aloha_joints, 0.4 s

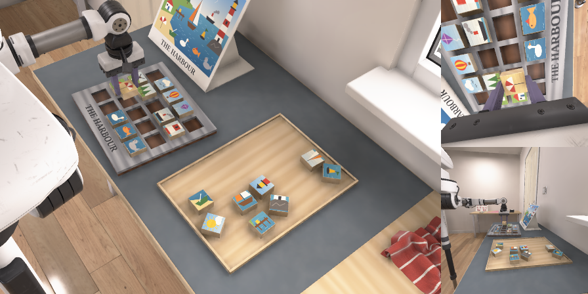R joints -92 87 88 107 92 93 87, 620 305 83, 0 0 -100, -98 20 0, 44. Torso joints 588. Base. Camera 100 -552 982, 47 44 -76, 71 -71 3
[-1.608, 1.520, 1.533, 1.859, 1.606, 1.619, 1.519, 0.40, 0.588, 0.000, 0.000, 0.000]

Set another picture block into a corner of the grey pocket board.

[-1.724, 1.501, 1.544, 1.767, 1.631, 1.608, 1.755, 0.31, 0.588, 0.000, 0.000, 0.000]
